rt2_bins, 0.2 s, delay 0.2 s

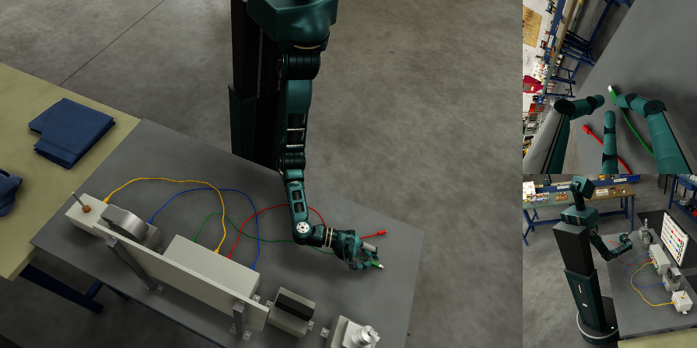R 596 -4 34, 60 60 -53, -38 -37 -85, 20, tips 0 -18 153, 16 9 152, -15 9 152. Base. Camera 689 -523 1032, -45 31 -83, 51 86 5

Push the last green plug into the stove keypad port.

0 128 128 124 128 128 128 233 128 133 128 126 126 128 131 126 128 128 128 128
